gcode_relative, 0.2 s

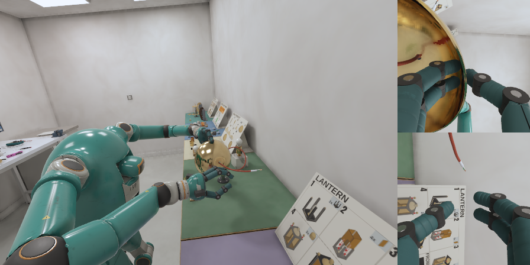R 544 -201 286, 95 29 -9, 7 7 99, 23, tips 0 -21 146, 12 20 147, -12 20 147. L 521 29 348, 33 -95 0, 0 0 100, 1, tips 0 7 144, 12 -11 146, -12 -12 146. Base. Camera 453 -738 643, 1 95 -30, 99 -5 -10

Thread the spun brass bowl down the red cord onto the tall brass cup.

T1 G91 G1 X-16.3 Y1.5 Z-7.9 A4.9 B2.5 C3.3 S23.5
T2 G91 G1 X0.0 Y0.0 Z0.0 A0.0 B0.0 C0.0 S0.0
